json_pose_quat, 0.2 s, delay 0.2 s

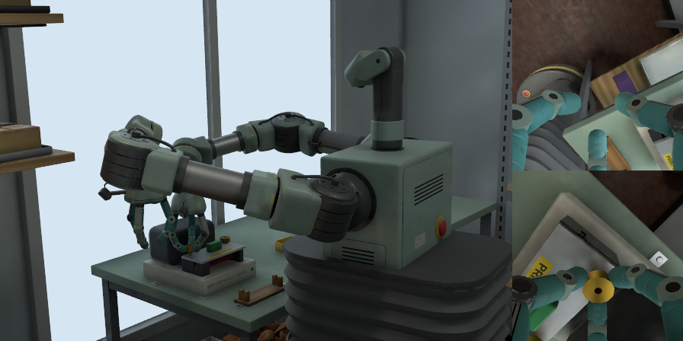R 573 8 111, 0 0 -100, 100 7 0, 23, tips 0 -19 146, 17 10 146, -17 10 146. L 510 216 196, 0 0 -100, 99 -11 0, 36, tips 0 26 147, 22 -13 146, -22 -13 147. Base. Camera -576 1279 658, 58 -79 -20, -81 -59 -3
{"right": {"position": [0.573, 0.008, 0.111], "rotation": [0.000, 0.681, 0.732, 0.000], "gripper": 0.023, "thumb": [0.000, -0.019, 0.146], "index": [0.017, 0.010, 0.146], "middle": [-0.017, 0.010, 0.146]}, "left": {"position": [0.510, 0.216, 0.196], "rotation": [0.000, 0.743, 0.669, -0.002], "gripper": 0.036, "thumb": [0.000, 0.026, 0.147], "index": [0.022, -0.013, 0.146], "middle": [-0.022, -0.013, 0.147]}, "base": [0.000, 0.000, 0.000]}

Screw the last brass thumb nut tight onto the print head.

{"right": {"position": [0.573, 0.006, 0.111], "gripper": 0.008, "thumb": [0.000, -0.013, 0.144], "index": [0.009, 0.006, 0.142], "middle": [-0.011, 0.005, 0.142]}, "left": {"gripper": 0.035, "middle": [-0.023, -0.013, 0.147]}}
